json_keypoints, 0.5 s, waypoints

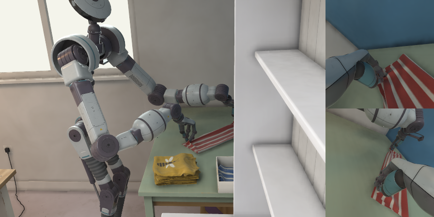R 529 71 811, 1 1 -100, 64 77 1, 0, tips 20 53 151, 36 60 153, 6 65 153. L 803 373 808, 0 1 -100, -64 -77 -1, 0, tips 22 -52 152, 32 -67 154, 5 -64 152. Base. Camera 907 -1690 1685, -26 90 -35, 96 26 -7
{"right": {"points": [527.9, 70.3, 931.1, 522.7, 63.8, 811.0, 535.4, 79.2, 811.3], "thumb": [20.4, 53.2, 151.4], "index": [35.6, 59.6, 153.4], "middle": [6.3, 64.9, 153.3]}, "left": {"points": [802.5, 372.1, 928.0, 796.5, 365.0, 807.9, 809.2, 380.5, 808.1], "thumb": [21.5, -52.0, 151.9], "index": [31.7, -66.8, 153.8], "middle": [5.4, -64.2, 152.2]}, "base": [0.0, 0.0, 0.000]}

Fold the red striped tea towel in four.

{"right": {"points": [530.2, 67.8, 926.5, 524.8, 61.3, 806.4, 537.6, 76.7, 806.7], "thumb": [25.4, 76.8, 140.7], "index": [28.6, 45.5, 146.1], "middle": [6.6, 56.9, 149.6]}, "left": {"points": [806.6, 370.4, 924.4, 800.5, 362.7, 804.4, 813.2, 378.2, 804.4], "thumb": [24.9, -77.1, 141.1], "index": [29.3, -49.6, 145.8], "middle": [6.2, -59.1, 149.8]}}
